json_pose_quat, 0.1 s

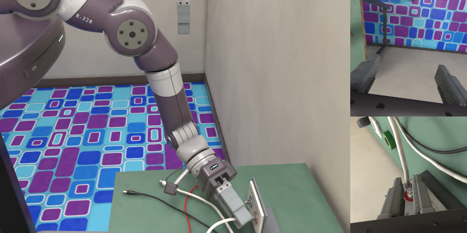R 565 -251 860, 55 -73 -41, -6 45 -89, 19. L 447 173 1119, 0 0 -100, 0 100 0, 94. Base. Camera 450 -711 1410, -3 83 -55, 100 2 -1
{"right": {"position": [0.565, -0.251, 0.860], "rotation": [0.231, -0.173, 0.821, -0.493], "gripper": 0.019}, "left": {"position": [0.447, 0.173, 1.119], "rotation": [0.001, 0.000, -1.000, 0.000], "gripper": 0.094}, "base": [0.000, 0.000, 0.000]}

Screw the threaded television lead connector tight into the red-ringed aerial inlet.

{"right": {"position": [0.564, -0.251, 0.860], "rotation": [0.231, -0.178, 0.795, -0.532], "gripper": 0.016}, "left": {"position": [0.447, 0.172, 1.119]}, "base": [0.000, 0.000, 0.001]}
